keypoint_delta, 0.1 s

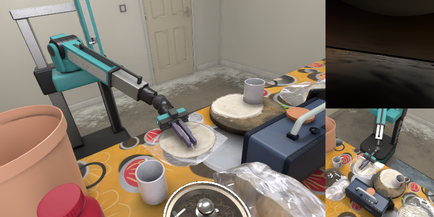R 46 472 552, 42 20 -89, 90 0 43, 13. Camera 1246, -6 50 87, 99 12 0

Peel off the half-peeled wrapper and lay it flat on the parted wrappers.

R496498499501493498501493498
